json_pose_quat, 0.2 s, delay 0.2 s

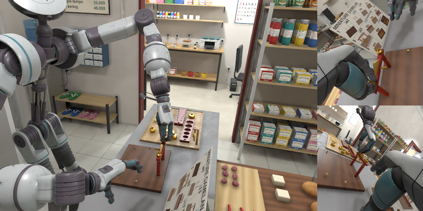R 619 -355 995, 22 43 -87, 37 79 49, 119, tips 21 -14 152, 30 130 154, 6 130 154. L 684 -20 1014, 0 0 -100, -62 78 0, 4, tips 23 -46 152, 33 -68 153, 9 -73 155. Base. Camera 909 -969 1620, -24 88 -41, 96 28 4
{"right": {"position": [0.619, -0.355, 0.995], "rotation": [0.061, 0.214, 0.944, 0.244], "gripper": 0.119, "thumb": [0.021, -0.014, 0.152], "index": [0.030, 0.130, 0.154], "middle": [0.006, 0.130, 0.154]}, "left": {"position": [0.684, -0.020, 1.014], "rotation": [0.001, -0.328, 0.945, 0.000], "gripper": 0.004, "thumb": [0.023, -0.046, 0.152], "index": [0.033, -0.068, 0.153], "middle": [0.009, -0.073, 0.155]}, "base": [0.000, 0.000, 0.000]}

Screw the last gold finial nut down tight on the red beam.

{"right": {"position": [0.620, -0.355, 0.994], "rotation": [0.060, 0.214, 0.944, 0.243], "middle": [0.006, 0.130, 0.155]}, "left": {"position": [0.684, -0.020, 1.008], "rotation": [-0.004, -0.227, 0.974, 0.001], "gripper": 0.000, "thumb": [0.022, -0.057, 0.148], "index": [0.033, -0.066, 0.152], "middle": [0.008, -0.066, 0.152]}}
